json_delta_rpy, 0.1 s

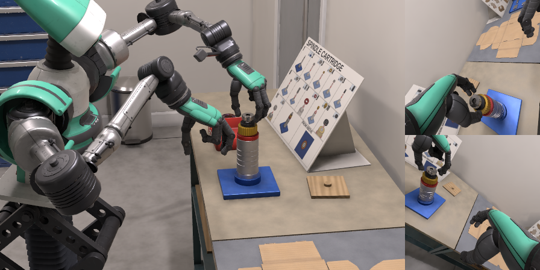R 429 -148 218, 0 0 -100, 98 19 0, 67, tips 15 6 125, 24 87 126, 6 87 126, -10 40 66, -21 39 60. L 511 88 207, 0 0 -100, -89 46 0, 43, tips 15 -18 124, 24 -76 126, 7 -75 126, -10 -40 66, -21 -39 60. Camera 600 -1528 875, -12 91 -41, 99 12 -2

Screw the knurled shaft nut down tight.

{"right": {"position": {"x": -0.1, "y": 0.0, "z": 0.0}, "grip": 0.70}, "left": {"position": {"x": 0.1, "y": -0.3, "z": -0.4}, "rotation": {"roll": -0.2, "pitch": 0.0, "yaw": 12.2}}}
